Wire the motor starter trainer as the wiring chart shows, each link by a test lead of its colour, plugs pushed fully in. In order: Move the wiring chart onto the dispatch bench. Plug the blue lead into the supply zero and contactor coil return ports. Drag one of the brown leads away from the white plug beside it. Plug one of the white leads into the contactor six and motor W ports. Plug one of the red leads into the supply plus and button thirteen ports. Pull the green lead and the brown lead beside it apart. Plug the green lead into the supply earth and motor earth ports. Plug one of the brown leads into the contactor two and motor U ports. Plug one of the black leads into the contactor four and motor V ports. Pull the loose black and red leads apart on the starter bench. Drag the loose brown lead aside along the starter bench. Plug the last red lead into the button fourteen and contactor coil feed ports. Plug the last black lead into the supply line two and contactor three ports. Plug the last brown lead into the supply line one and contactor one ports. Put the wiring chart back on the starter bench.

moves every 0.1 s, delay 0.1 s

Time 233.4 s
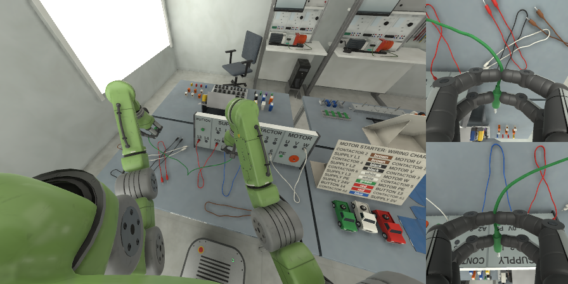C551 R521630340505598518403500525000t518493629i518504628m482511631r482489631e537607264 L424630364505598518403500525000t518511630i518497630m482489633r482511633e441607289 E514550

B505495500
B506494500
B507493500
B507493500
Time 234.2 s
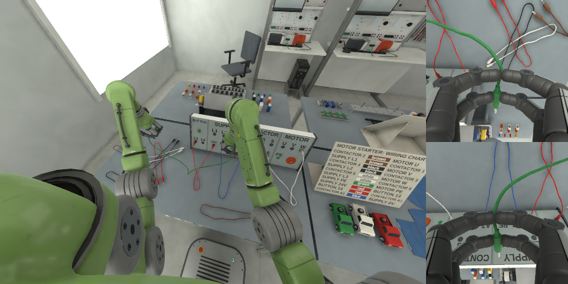C551 R521630340505598518403500525000t518493629i518504628m482511631r482489631e537607264 L424630364504598518403500525000t518511630i518497630m482489633r482511633e441607289 E514550

B507493500
B506494500
B506495500
B505495500
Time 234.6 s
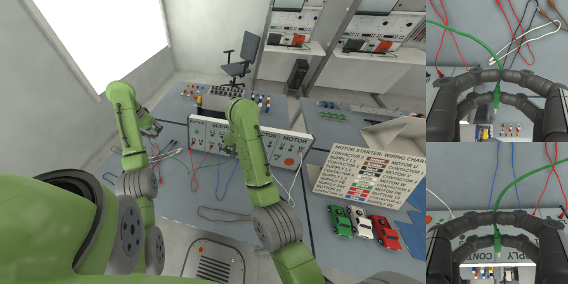C551 R521630340505598518403500525000t518493629i518504628m482511631r482489631e537607264 L424630364504598518403500525000t518511630i518497630m482489633r482511633e441607289 E514550

B504496500
B503497500
hold
hold
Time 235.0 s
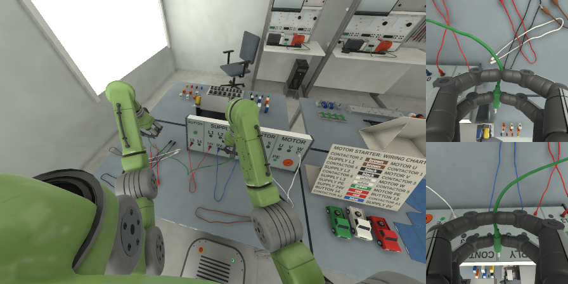C551 R521630340505598518403500525000t518493629i518504628m482511631r482489631e537607264 L424630364504598518403500525000t518511630i518497630m482489633r482511633e441607289 E514550

B502498500
B504496500
B506495500
B506495500
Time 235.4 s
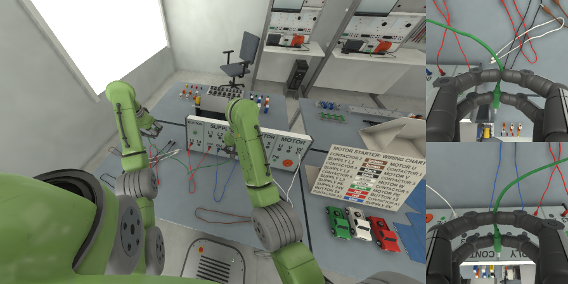C551 R521630340505598518403500525000t518493629i518504628m482511631r482489631e538607265 L425630365505598518403500525000t518511630i518497630m482489633r482511633e442607290 E514550

B505495500
B504496500
hold
hold
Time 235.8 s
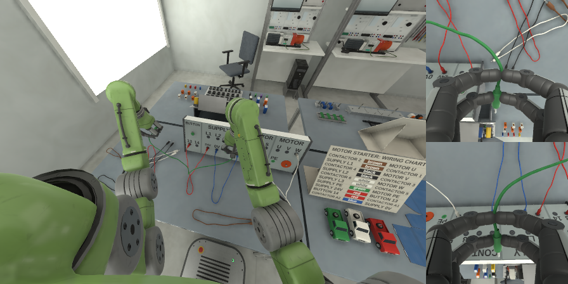C551 R521630340505598518403500525000t518493629i518504628m482511631r482489631e536607264 L424630364504598518403500525000t518511630i518497630m482489633r482511633e441607289 E514550

hold
hold
Rm500482490
hold
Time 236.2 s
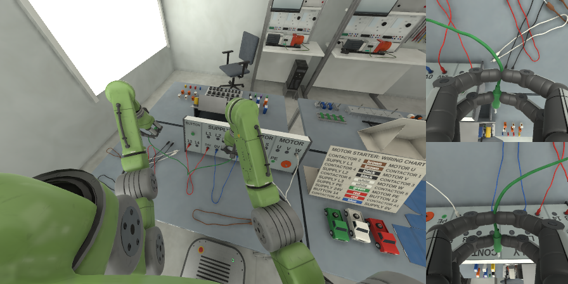C551 R521630340505598518403500525000t518493629i518504628m482511631r482489631e537607264 L424630364505598518403500525000t518511630i518497630m482489633r482511633e442607289 E514550

hold
hold
hold
hold
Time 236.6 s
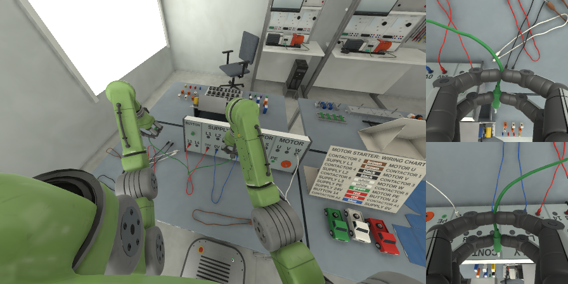C551 R521630340505598518403500525000t518493629i518504628m482511631r482489631e537607264 L424630364504598518403500525000t518511630i518497630m482489633r482511633e441607289 E514550

hold
R524508498496500501500 L523511497498500501500
R548518497492500502500 L545523495495500501500
R561523495490500503500 L557529493493500502500
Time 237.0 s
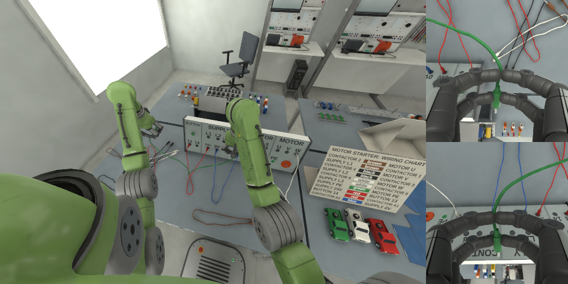C551 R524631340505599516403501525000t518493629i518504628m482511631r482489631e539607264 L428631364504598517403500525000t518511630i518497630m482489633r482511633e443608289 E514550

R561522495491500503500 L557527493494500502500
R559521495491500502500 L556528493494500501500
R556521495491500502500e512499504 L554528493494500501500e518504498
R556521495490500502500 L553529493494500501500
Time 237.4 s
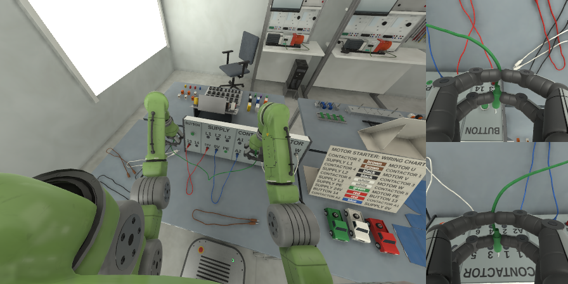C551 R548641338500600502403500525000t518493629i518504628m482511631r482489631e547607265 L450644362501600508403499525000t518511630i518497630m482490633r482511633e451613286 E514550

R556521496490500502500 L552528493494501501500
R557522496491500502500 L553529494494500501500
R554520496492500502500 L554528494494500501500
R535513497495500501500 L555528494494500501500
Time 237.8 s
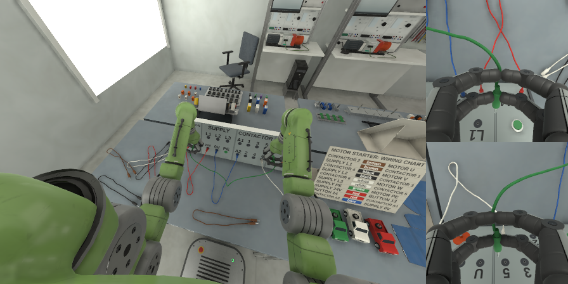C551 R572651336496599488403499525000t518493629i518504628m482511631r482489631e558606270 L473657359499600498403499525000t518511630i518497630m482490633r482511633e459615287 E514550

R513504498 L554528493494500500500
L553528493494500500500
L550528494495500500500r500478487
R497498499500500499500 L545527500496500500500
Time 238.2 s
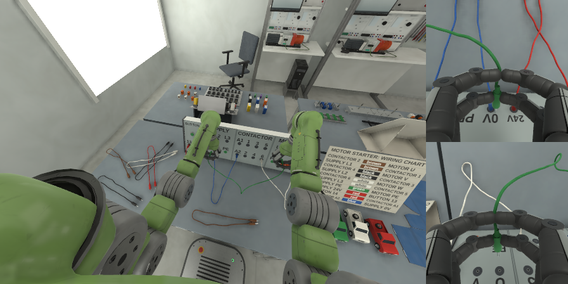C551 R581655335495598483403499525000t518493629i518504628m482511631r482489631e561606272 L495670356496599489403499525000t518511630i518497630m482490633r482511633e468616292 E514550

R499499499 L538527507497500500500
L526523516498500500500
L514518520i500513491
L504509514
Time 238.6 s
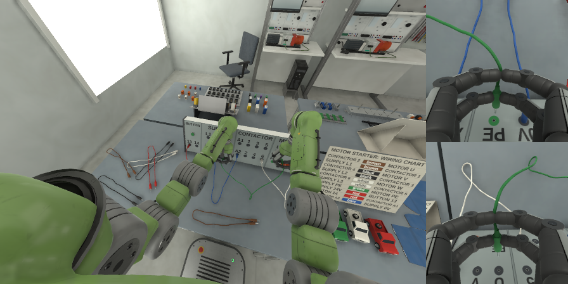C551 R581655336496599483403500525000t518493629i518504628m482511631r482489631e561606273 L511681359494598482403499525000t518511630i518497630m482489633r482511633e479615301 E514550

L499502505
hold
hold
Rt500507496i500490494 L498499499501500499500
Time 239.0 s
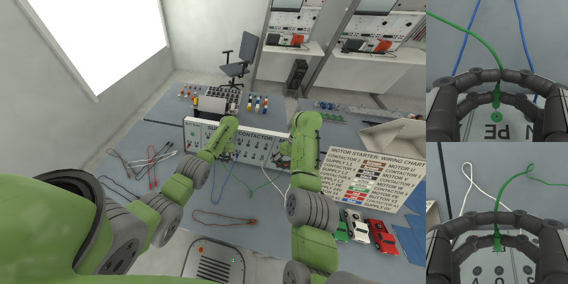C551 R581655335496598483403500525000t518493629i518504628m482511631r482489631e561606272 L513684362495598483403499525000t518511630i518497630m482489633r482511633e480614304 E514550

hold
R499500501
hold
hold
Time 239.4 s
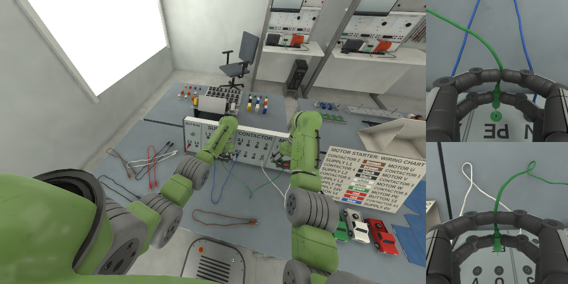C551 R581655336495598483403500525000t518493629i518505628m482511631r482489631e561606273 L513684363496599484403500525000t518511630i518497630m482489633r482511633e480614304 E514550

hold
R499499499
R499499499
L501501501500499500500
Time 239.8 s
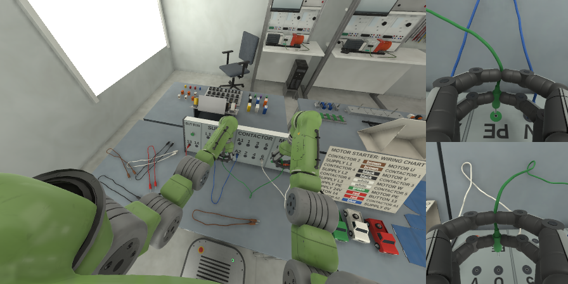C551 R581655336496599483403500525000t518493629i518505628m482511631r482489631e561606273 L513683363496599484403500525000t518511630i518497630m482489633r482511633e480614304 E514550

Rr500518490 L503504506500497501500
L503506509500497501500
L502506508500498500500
Ri500489494 L500505505
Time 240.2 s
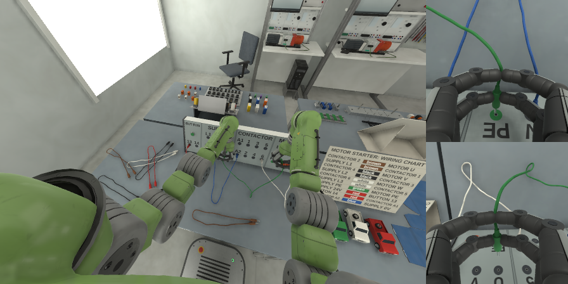C551 R581655336496599483403500525000t518493629i518505628m482511631r482489631e561606273 L514685365495598483402499522000t518511630i518497630m482489633r482511633e481613307 E514550

L500503503
L501501504
Rr500519489 L501498506
L501498507
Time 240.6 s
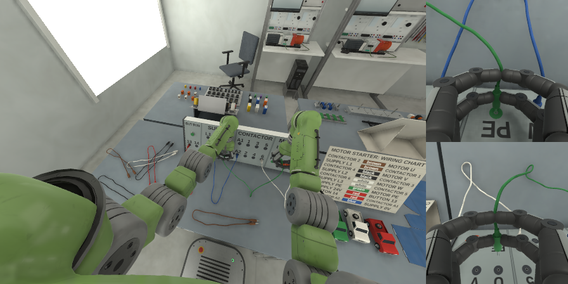C551 R581655336496599483403500525000t518493630i518504629m482511631r482489631e561606273 L514687367496598483402499521000t518511630i518497630m482490633r482511633e482611310 E514550

Ri500489493 L502499508
L502500508t500491494
L502500509
L502501507
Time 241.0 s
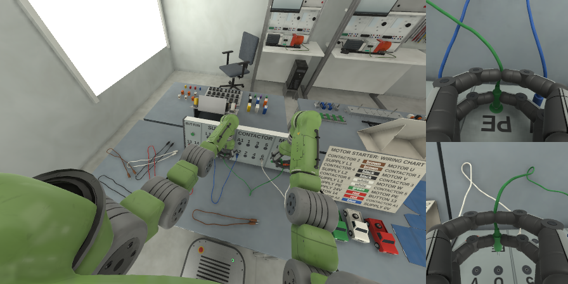C551 R581655336496599483403500525000t518493630i518504629m482511632r482489631e561606273 L515687371495598483402499521000t518511630i518497630m482489633r482511633e484608314 E514550

hold
L501500505
hold
hold
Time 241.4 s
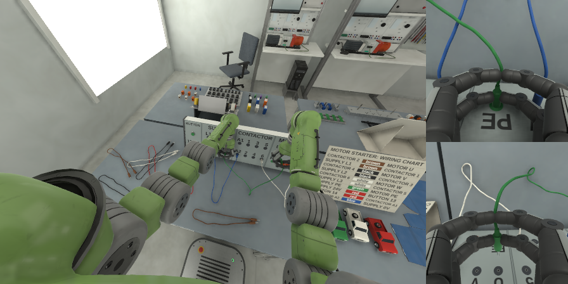C551 R581655337496599484403500525000t518493630i518504629m482511632r482489631e562606275 L516688373495598483402499521000t518511630i518497630m482489633r482511633e485607317 E514550

L501499501
L500499498500500500500t500494496i500507494m500516490r500484490
L499499498t500500499i500496499m500504495r500496495
L500498498t500505500i500487501m500495497r500505497
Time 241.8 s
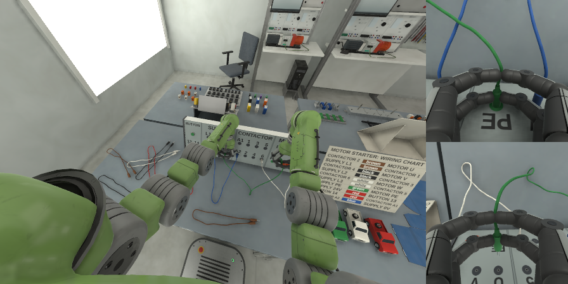C551 R581655336495598483403500525000t518493630i518504629m482511632r482489631e562606274 L515687371495598483402499521000t518511630i518497629m482489633r482511633e484608315 E514550

L500489499t500507501i500485502m500493498r500507498
R499500498 L499479497i500487502m500493499r500507499
R499505498 L497468492i500495500m500496500r500504500
R499514498e500505502 L496461486m500499500r500501500e498496496
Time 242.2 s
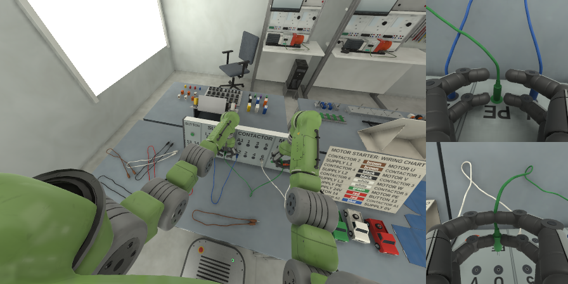C551 R580655336495598483403500525000t518493630i518504628m482511632r482489631e561606272 L515682370496598483402499521020t518518631i518482631m482483631r482518630e483608312 E514550

R500532500 L495455481i500501500r500499500
R501549502 L493454475499501500500t500499500i500501500
R502553507 L490455466499503500500
R504545513 L489458462499504500500
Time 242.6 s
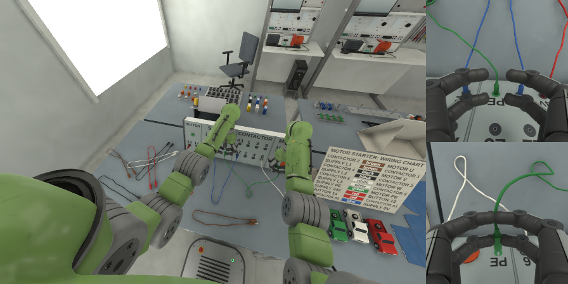C551 R581671337495598482403500525000t518492630i518504628m482511632r482489631e562614273 L513664362496599484403500522019t518518631i518482631m482482631r482518630e480607305 E514550

R505533519 L491473472e492483481
R505522520e506499521
R503511514t500508495
L500500500
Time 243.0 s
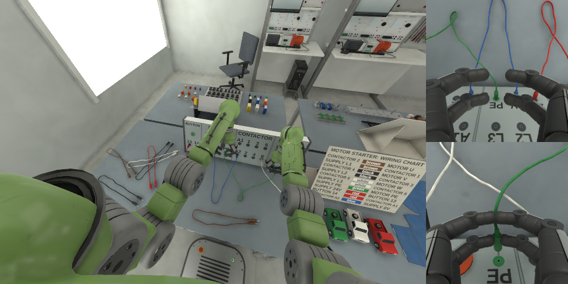C551 R583684345495598482403500525000t518492630i518504628m482511632r482489632e564618281 L511655354496599484403500525019t518517631i518482631m482482631r482517630e476601296 E514550

hold
hold
hold
hold
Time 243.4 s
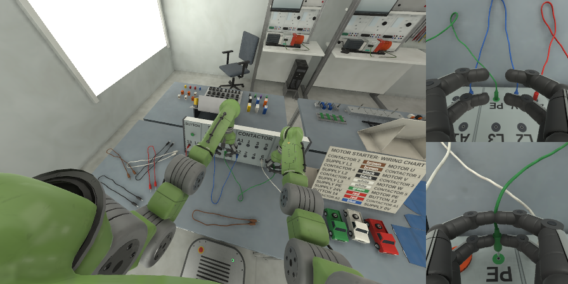C551 R583684345495598483403500525000t518493630i518504628m482511632r482489632e564618281 L511655353495598483403500525019t518517631i518482631m482482631r482517630e476601296 E514550

L498500499
R499499499
R499499498
hold
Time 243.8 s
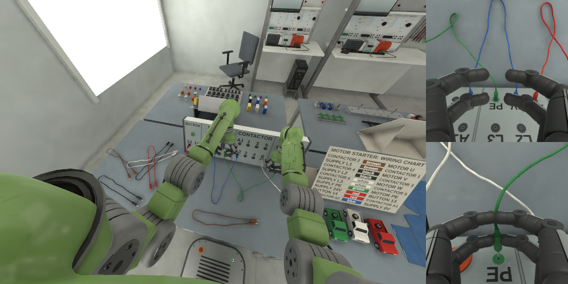C551 R583684345495598483403500525000t518493630i518504628m482511632r482489632e564618281 L510655353495598483403500525019t518517631i518482631m482482631r482517630e476601296 E514550

hold
hold
R500502504500501499500
R501504509500502499500m500481489 L499499499
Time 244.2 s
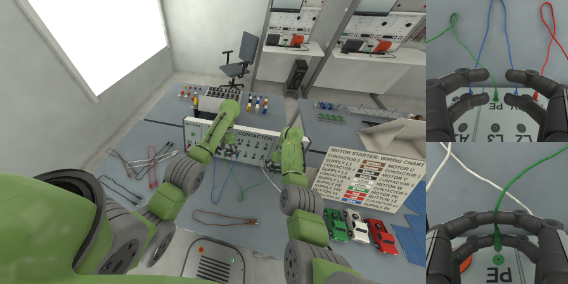C551 R583684345496598483403500525000t518492630i518504628m482511632r482489632e564618281 L510655353495598483403500525019t518517631i518482631m482482631r482517630e476601296 E514550

R501505509
R501505506500501500500
R501504504
R500502504
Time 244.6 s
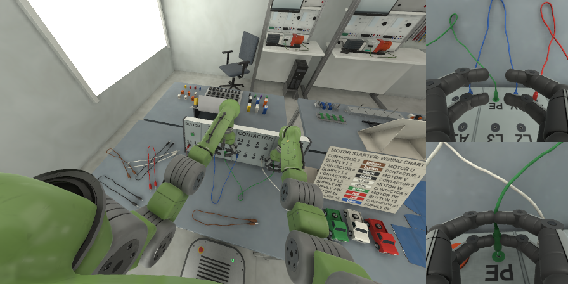C551 R584687348496598483404501528000t518492630i518504628m482511632r482489632e565616285 L510655353495598483403500525019t518517631i518482631m482482631r482517630e476601296 E514550

R501500505
R501499506
R501499507
R502500508
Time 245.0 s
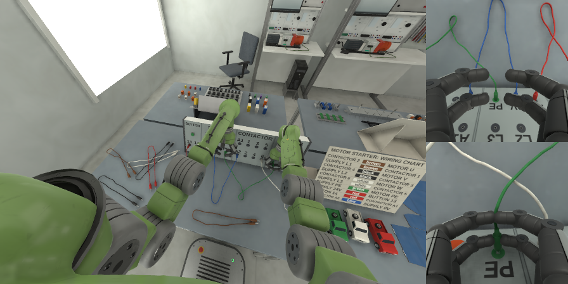C551 R585687351496598483404501528000t518492630i518504628m482511632r482489632e566615288 L510655354495599483403500525019t518517631i518482631m482482631r482517630e476601296 E514550

R502500508
R502500508
R501500506
hold
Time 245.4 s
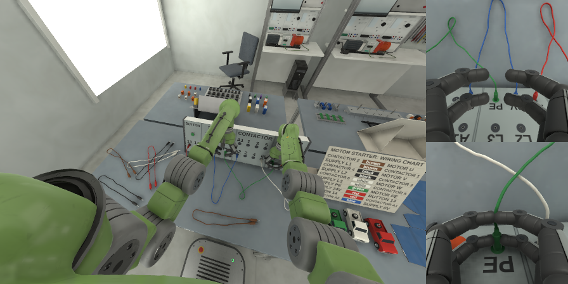C551 R585688354496598482404501528000t518492630i518504628m482511632r482489632e567612292 L510655354495599483403500525019t518517631i518482631m482482631r482517630e477601297 E514550

hold
hold
R500499501t500507495i500491495m500484490r500517490 Lt500506500i500494500m500494500r500506500
R500499499t500500497i500500498m500493494r500508494 Lt500512501i500489500m500489500r500511500
R499499499t500493500i500510502m500503498r500497498 Lt500512500i500488500m500488500r500512500
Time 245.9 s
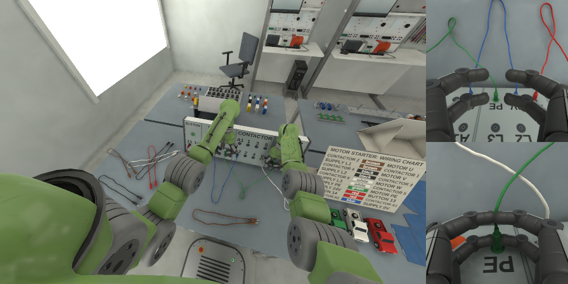C551 R585688354496598483404501528000t518492630i518504628m482511632r482489632e567613292 L510655354495599483403500525021t518519631i518481631m482481631r482519630e477601298 E514550

R499497499t500491501i500513503m500507499r500494499
R499489499t500491501i500513503m500507500r500493500
R499481497t500496500i500506501m500505500r500495500 L501499496500502499500r500502500
R498470493t500499500m500501500r500498500 L514499485501513497500
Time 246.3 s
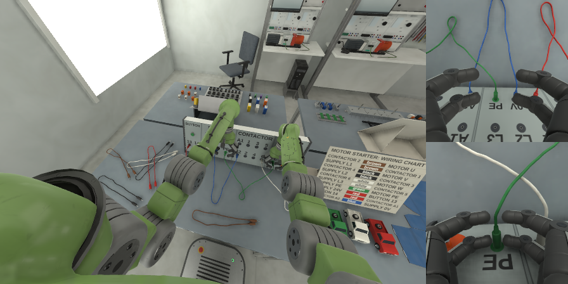C551 R585686353496598483404501528017t518483631i518516631m482516631r482484631e566613289 L510655353495598483403500525045t518531631i518470631m482470631r482530631e476601296 E514550

R497462487 L528499473502525495500
R499457480499501500500r500501500 L537499465503534494500
R503457474499504499500 L541499462503537494500
R512466467500517497500e500493491 L542500462503538495500e513509480
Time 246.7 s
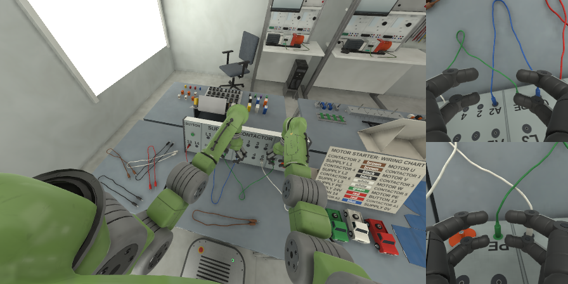C551 R585672349496599484404501528020t518482631i518518631m482517630r482482630e565611284 L520655345497599487416504554045t518531631i518469631m482469631r482531631e479604289 E514550

R521477460501532495500 L542500462504538495500
R527486456503539494500 L542500463504538495500
R529490455503540494500 L542500462503538496500
R530491455502539495500 L541500462504538497500
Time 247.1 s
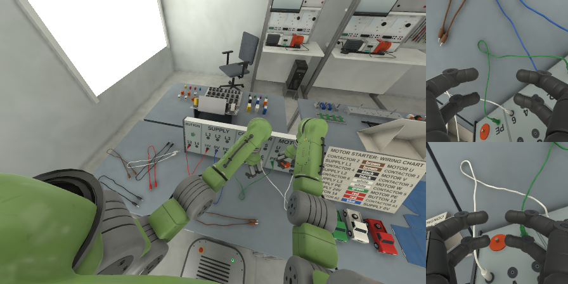C551 R592662334497599489421505561020t518482631i518518631m482517630r482483630e565614271 L538656330498600494457504590045t518531631i518469631m482469631r482531631e484609281 E514550

R530492456502539496500 L538500465504536497500
R530492456502539496500 L524499478502523498500
R529492456502539496500 L508499492
R528492456503539497500 L499499499500501499500
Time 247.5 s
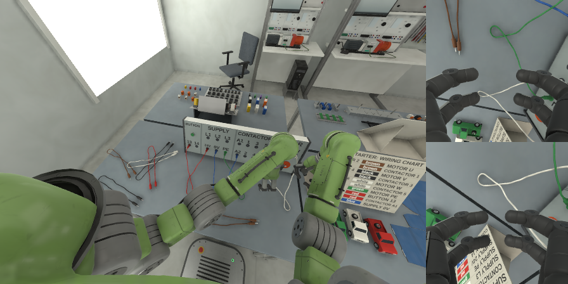C551 R605658317498600495466504594020t518482631i518518631m482517630r482483630e566618257 L553656317499600500504500600045t518531631i518469631m482469631r482531631e490612277 E514550

R526492459503537498500
R517494473502524499500
R507498488
hold
